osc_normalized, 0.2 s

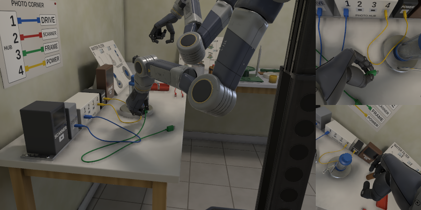R 394 -281 308, 0 0 -100, 100 0 0, 17, tips 17 24 106, 17 70 107, 6 44 74, -10 40 66, -21 39 60. L 436 -64 71, -33 -62 -71, -82 -19 54, 5, tips 14 -36 124, 23 -56 126, 5 -56 125, -10 -43 56, -22 -42 50. Base. Camera 258 886 433, 12 -93 -33, -99 -13 2

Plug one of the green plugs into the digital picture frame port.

[0.000, 0.000, 0.000, 0.000, 0.000, 0.000, 0.64, 0.000, 0.000, 0.000, 0.000, 0.000, 0.000, 0.000, 0.000, 0.000, 0.000, 0.000, 0.000, 0.000, 0.000, 0.000, 0.088, -0.013, -0.002, -0.025, 0.174, 0.256, 1.00, -0.013, 0.054, 0.025, 0.007, -0.025, 0.012, -0.001, -0.019, 0.012, 0.000, 0.000, 0.000, 0.000, 0.000, 0.000, 0.000, 0.000, 0.000]
